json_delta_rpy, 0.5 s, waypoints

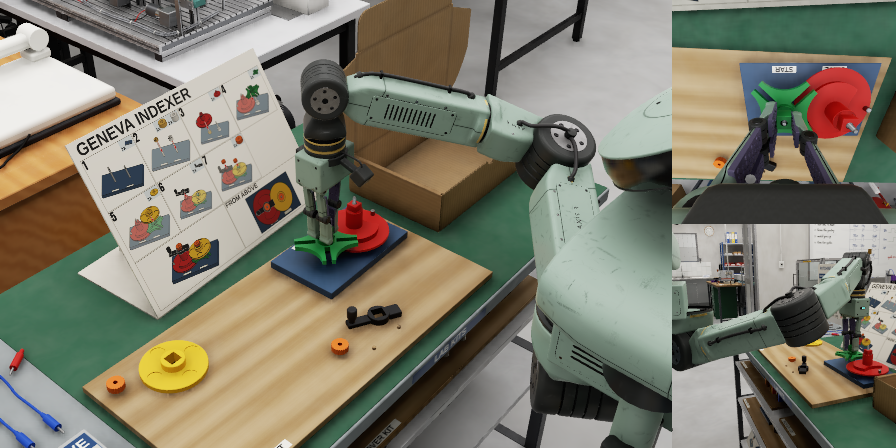R 706 -35 95, 0 0 -100, 9 -100 0, 17. Base. Camera -90 769 926, 56 -58 -59, -72 -69 0

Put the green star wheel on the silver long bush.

{"arm": {"position": {"x": 0.1, "y": 0.0, "z": -10.0}, "grip": 0.07}}
